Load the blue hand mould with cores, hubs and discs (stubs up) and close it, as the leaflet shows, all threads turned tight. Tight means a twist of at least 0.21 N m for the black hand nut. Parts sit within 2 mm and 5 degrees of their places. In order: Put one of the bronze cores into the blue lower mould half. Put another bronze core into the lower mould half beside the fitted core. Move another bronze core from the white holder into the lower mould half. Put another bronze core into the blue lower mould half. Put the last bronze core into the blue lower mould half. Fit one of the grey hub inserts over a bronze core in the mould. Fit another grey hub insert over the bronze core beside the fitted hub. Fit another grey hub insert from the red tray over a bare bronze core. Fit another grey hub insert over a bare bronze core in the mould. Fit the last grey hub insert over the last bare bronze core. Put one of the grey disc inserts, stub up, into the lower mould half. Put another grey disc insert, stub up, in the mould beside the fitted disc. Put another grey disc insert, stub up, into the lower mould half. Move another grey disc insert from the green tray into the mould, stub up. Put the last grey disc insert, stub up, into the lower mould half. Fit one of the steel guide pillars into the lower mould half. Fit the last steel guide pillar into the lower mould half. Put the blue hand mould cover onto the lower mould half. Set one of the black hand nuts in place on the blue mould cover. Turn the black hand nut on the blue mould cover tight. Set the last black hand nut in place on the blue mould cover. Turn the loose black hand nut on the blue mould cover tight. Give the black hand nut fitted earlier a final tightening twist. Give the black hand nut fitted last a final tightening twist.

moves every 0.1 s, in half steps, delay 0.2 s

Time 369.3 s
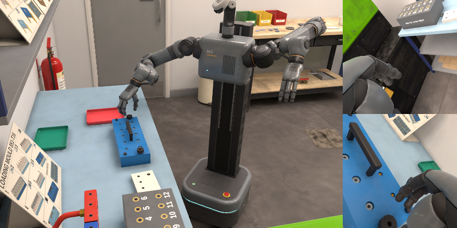C527 R450704653500600500429500430059t517509624i527585625m506584625r487540566e470673760 L630648587500600500539500592096t517513622i529394623m506393625r482393621e689599685

R510410510
R510410510e482468488
R511420508500500498500
R509434508
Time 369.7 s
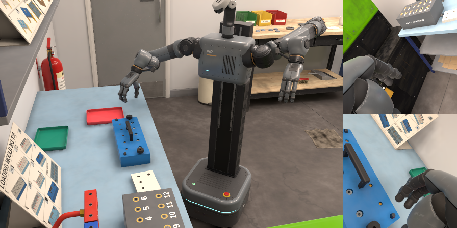C527 R452685655499600500429500430059t517509624i527585625m506584625r487540566e468668759 L630648587500600500539500592096t517513622i529394623m506393625r482393621e689599685

R505454505
R504474503
R502488502
hold
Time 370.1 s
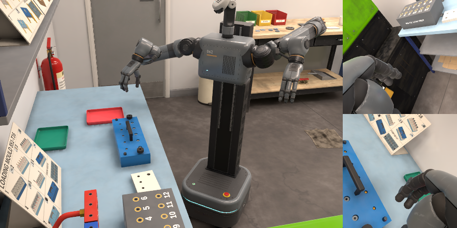C527 R454672657500600500429500430059t517509624i527585625m506584625r487540566e465663756 L630648587500600500539500592096t517513622i529394623m506393625r482393621e689599685

hold
hold
hold
hold
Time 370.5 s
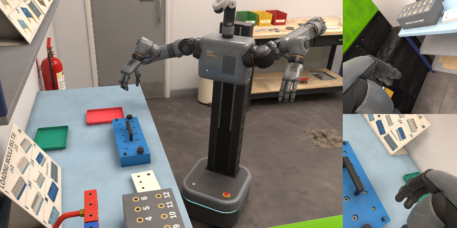C527 R454671657500600500429500430059t517509624i527585625m506584625r487540566e464663756 L630648587500600500539500592096t517513622i529394623m506393625r482393621e689599685

hold
hold
hold
hold
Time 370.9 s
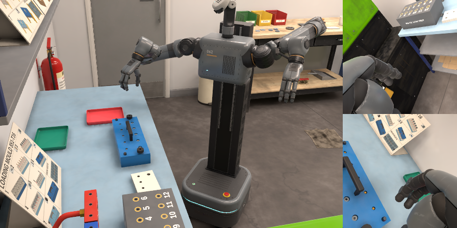C527 R454671657500600500429500430059t517509624i527585625m506584625r487540566e464663756 L630648587500600500539500592096t517513622i529394623m506393625r482393621e689599685

hold
hold
hold
hold
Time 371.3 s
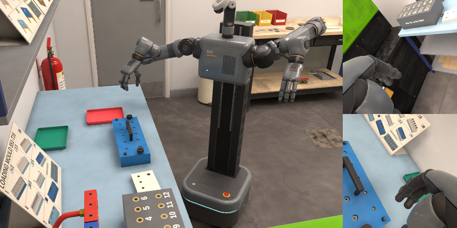C527 R454671657500600500429500430059t517509624i527585625m506584625r487540566e464663756 L630648587500600500539500592096t517513622i529394623m506393625r482393621e689599685

done
